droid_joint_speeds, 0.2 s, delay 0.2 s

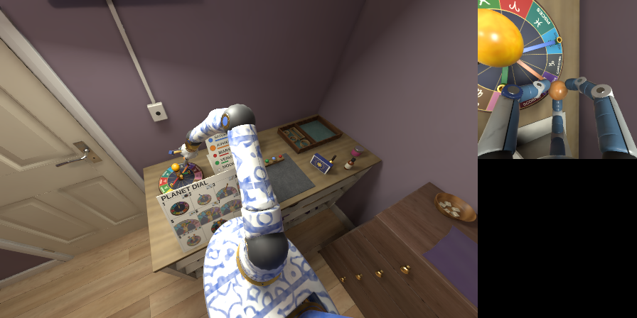R joints 19 51 30 92 -28 16 55, 682 72 113, 45 23 -86, 77 -59 24, 27, tips 0 -21 146, 20 11 146, -18 11 146. Torso joints 588. Base. Camera 7 112 809, 56 -33 -76, -50 -87 0

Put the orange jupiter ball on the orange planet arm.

[-0.04, 0.04, -0.05, 0.00, -0.01, -0.05, 0.01, 0.91, 0.000, 0.000, 0.000, 0.000, 0.000, 0.000, 0.000, 0.000, 0.000, 0.000, 0.000, 0.000, 0.00]
